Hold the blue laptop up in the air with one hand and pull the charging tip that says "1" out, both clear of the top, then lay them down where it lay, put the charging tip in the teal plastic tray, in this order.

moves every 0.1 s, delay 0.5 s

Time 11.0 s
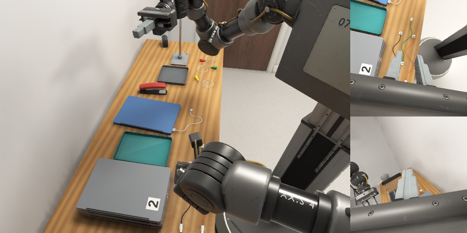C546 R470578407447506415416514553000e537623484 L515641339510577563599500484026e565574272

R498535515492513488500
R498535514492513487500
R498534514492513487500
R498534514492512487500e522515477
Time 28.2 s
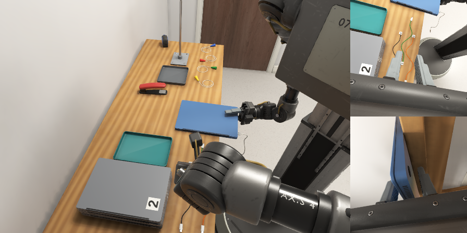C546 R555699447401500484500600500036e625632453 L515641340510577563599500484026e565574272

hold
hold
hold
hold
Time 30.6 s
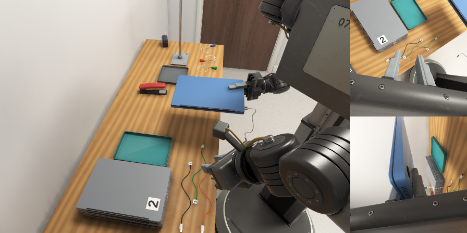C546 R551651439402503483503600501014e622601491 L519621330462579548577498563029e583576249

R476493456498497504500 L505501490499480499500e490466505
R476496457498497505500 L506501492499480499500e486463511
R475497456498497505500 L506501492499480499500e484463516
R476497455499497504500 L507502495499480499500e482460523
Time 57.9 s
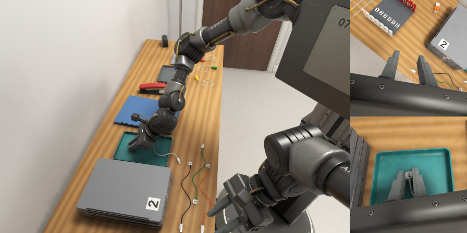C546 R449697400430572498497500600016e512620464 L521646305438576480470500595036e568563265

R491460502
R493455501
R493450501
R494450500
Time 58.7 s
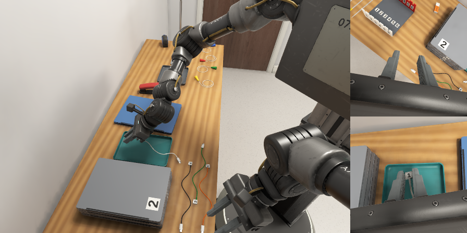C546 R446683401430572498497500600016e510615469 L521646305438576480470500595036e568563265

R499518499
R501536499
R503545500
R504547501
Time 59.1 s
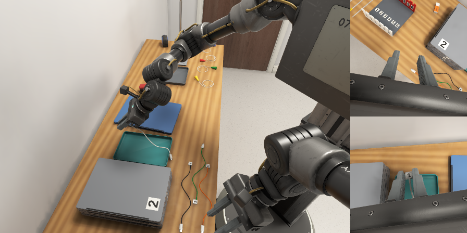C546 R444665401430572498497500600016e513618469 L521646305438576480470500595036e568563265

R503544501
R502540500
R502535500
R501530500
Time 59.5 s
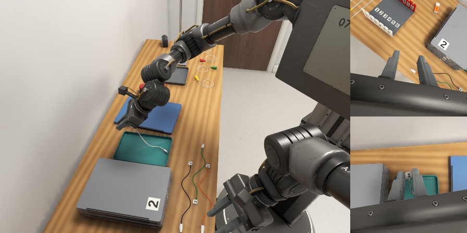C546 R443668401431572499498500600016e512617469 L521646305438576480470500595036e568563265

R501523500
R501517499
R501510500
hold
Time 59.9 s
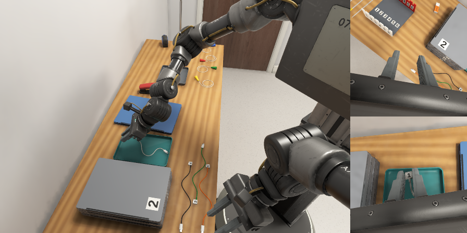C546 R444686401431572499498500600016e510616468 L521646305438576480470500595036e568563265

hold
hold
R500500500500500500511
hold
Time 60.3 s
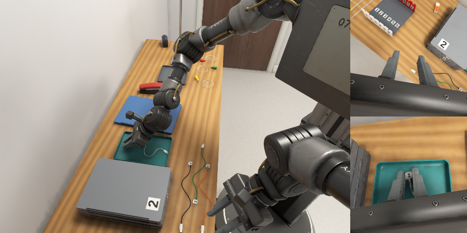C546 R444696401431572498498500600016e511620464 L521646305438576480470500595036e568563265

hold
hold
hold
R503491500
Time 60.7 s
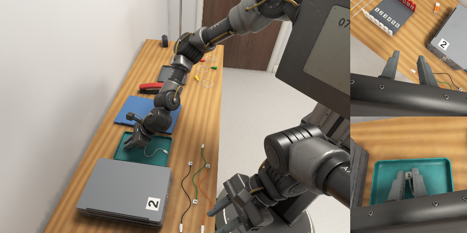C546 R444697401430572498497500600016e511620464 L521646305438576480470500595036e568563265

R506477500500500500505
R512464500500498500500
R519457501500495500500
R527463501501490500500
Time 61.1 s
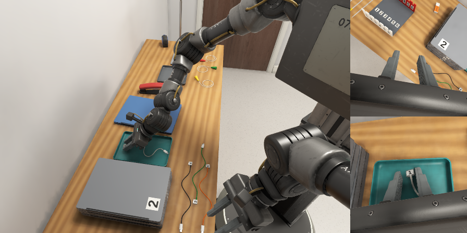C546 R444697401430572498497500600027e511620464 L521646305438576480470500595036e568563265

R534477501501485499500
R537488501501482499500
R537494502500481499500
R537496502500481499500
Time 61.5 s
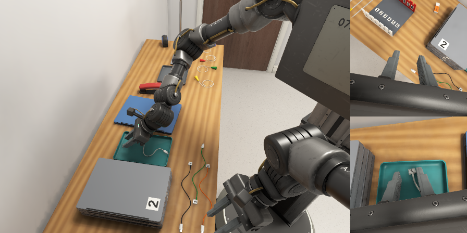C546 R447689401431572497496500600032e511617468 L521647305438576481470500595036e568563265

R537497502501481499500
R537497501501481500500
R537497501500481500500
R537496502500481499500
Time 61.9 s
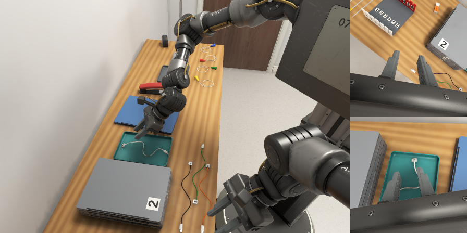C546 R460678402433573485478499598032e511606479 L521646305438576481470500595036e568563265

R537496502501481499500
R537497502501481499500
R538497502500481499500
R538496502500481499500
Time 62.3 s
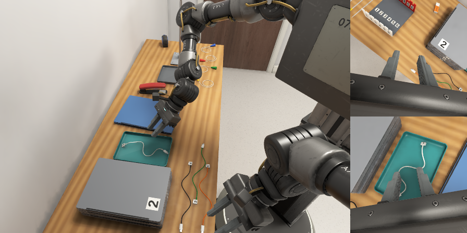C546 R475677402440573469452498588032e514599487 L521646305438576480470500595036e568563265

R539496503501481499500
R538496503501481499500
R539497503500481499500
R538498503500481499500
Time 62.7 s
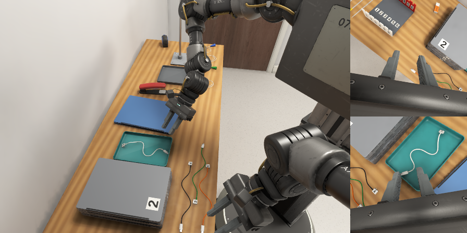C546 R491675403451575455430498572032e516592492 L521646305438576480470500595036e568563265

R539498503501481499500
R536506502501482499500
R532519499501484499500
R522528497500489499500
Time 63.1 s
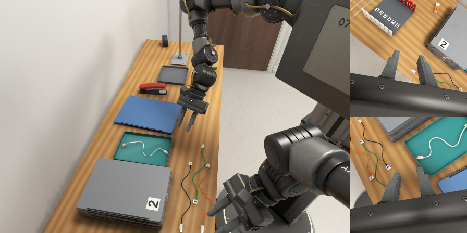C546 R507674405466576444414499550032e517585496 L521646305438576480470500595036e568563265

R510530496
R502522497
R499511498
hold
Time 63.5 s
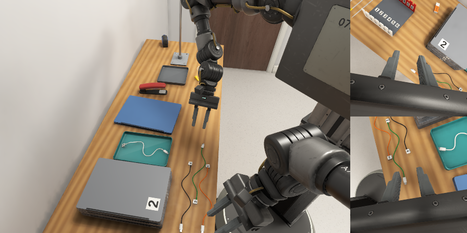C546 R522674406483576438403499526032e518582497 L521646305438576480470500595036e568563265

hold
hold
hold
R499511498500499500494
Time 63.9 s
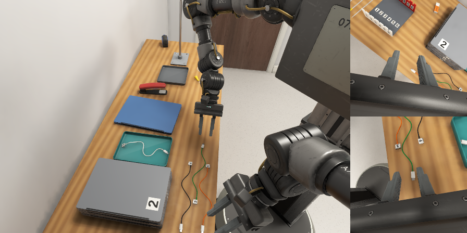C546 R528685405489576436401500516032e520591496 L521646305438576480470500595036e568563265

R499523495
R499527494500500500500
R498525495
R499519496
R500514497
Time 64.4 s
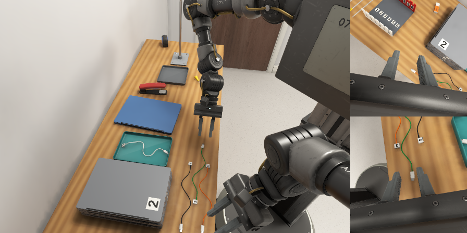C546 R527685405489577437401500517032e520592496 L521646305438576480470500595036e568563265

hold
R500502500
hold
R500500500500500500474
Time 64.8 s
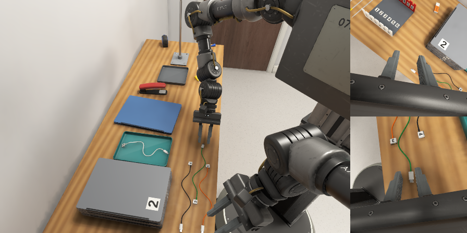C546 R527695403490576436401500516026e522600493 L521646305438576480470500595036e568563265

hold
hold
hold
hold
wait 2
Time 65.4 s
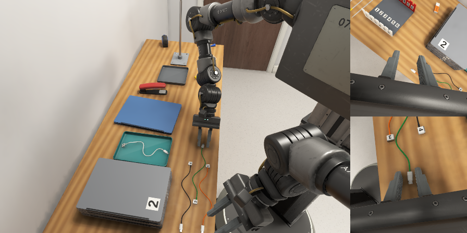C546 R527699402490576436401500516026e523603492 L521646305438576480470500595036e568563265

hold
R502498507
R506495520
R510494532
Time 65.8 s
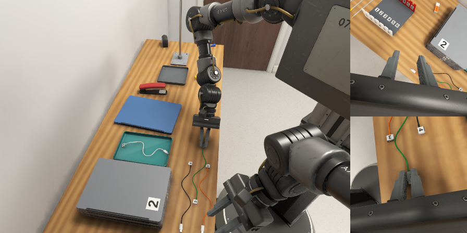C546 R527699402490576436401500516010e523603492 L521646305438576480470500595036e568563265

R513497539
R515499541
R516500543
R516500543
R516501542
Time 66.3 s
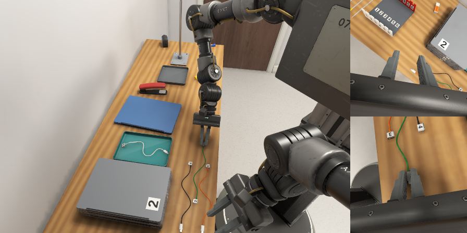C546 R528698405490577437401500516009e523600493 L521647305438576481470500595036e568563265

R516500542
R517500542
R516501542
R515501540
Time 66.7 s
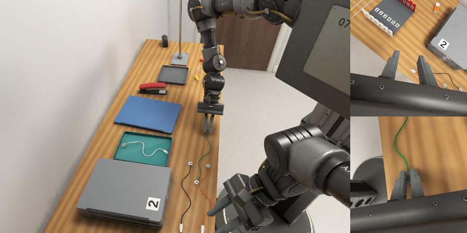C546 R533697422490577436401500516009e525592499 L521646305438576480470500595036e568563265

R512502533
R508505525
R504505515
hold
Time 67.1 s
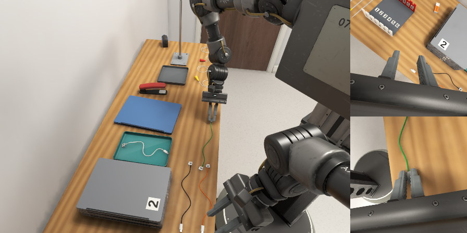C546 R540697440490576436401500516009e527587502 L521646305438576481470500595036e568563265

R500501501
hold
hold
hold
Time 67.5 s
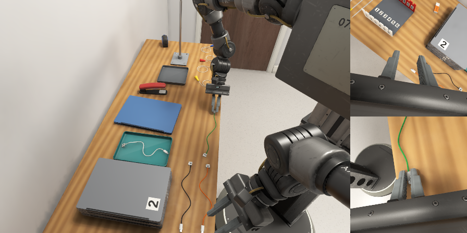C546 R544698454490576436401500516009e530586504 L521646305438576481470500595036e568563265

hold
R499500499
hold
hold
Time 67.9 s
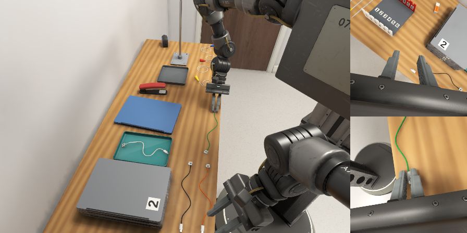C546 R545699456490576436401500516009e531587504 L521646305438576480470500595036e568563265

hold
R500500500500500500517
hold
hold
hold
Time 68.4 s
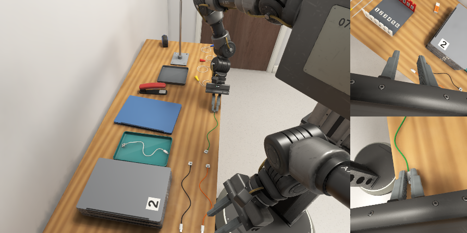C546 R545699456490576436401500516009e531587504 L521646305438576480470500595036e568563265

R501492501
R501479503
R502466508500500500534
R503457513
R504454521
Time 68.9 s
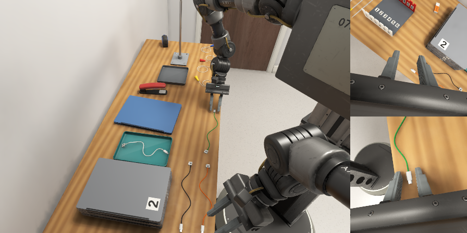C546 R545699456490576436401500516026e531587504 L521646305438576480470500595036e568563265

R505458529
R506463535
R507467537
R507472534
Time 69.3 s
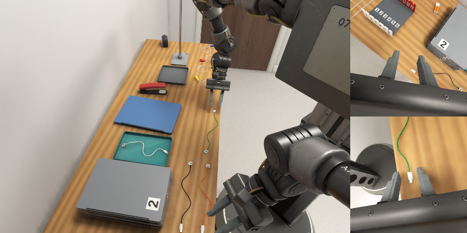C546 R545691457490577437401500516040e528580504 L521646305438576480470500595036e568563265

R505478528
R503485517
R502493508
hold
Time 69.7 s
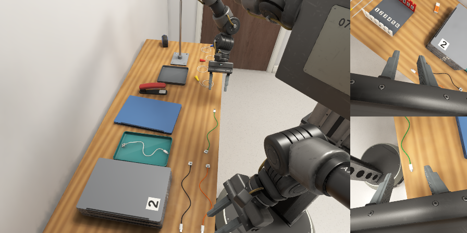C546 R547674468490577437401500516060e522568503 L521647305438576480470500595036e568563265

hold
hold
hold
hold
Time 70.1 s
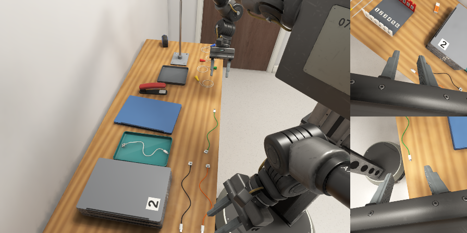C546 R548664479490577436401500516060e521565502 L521646305438576480470500595036e568563265

R501500500
hold
hold
hold
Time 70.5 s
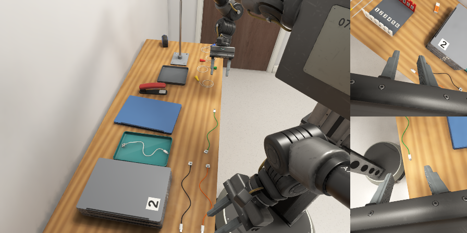C546 R549664480490576436401500516060e521565503 L521646305438576480470500595036e568563265

hold
hold
hold
hold
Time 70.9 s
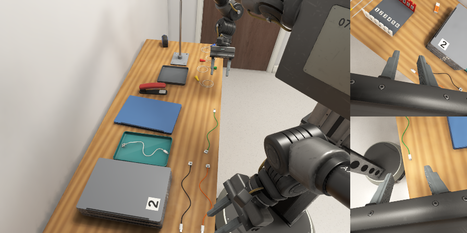C546 R549664480490576436401500516060e521565503 L521646305438576480470500595036e568563265

hold
hold
hold
hold
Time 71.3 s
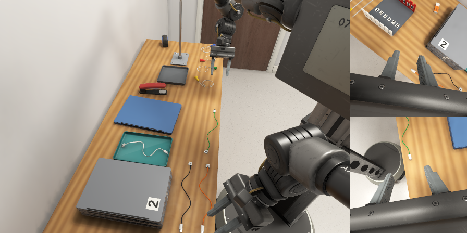C546 R549664480490576436401500516060e521565503 L521646305438576480470500595036e568563265

done
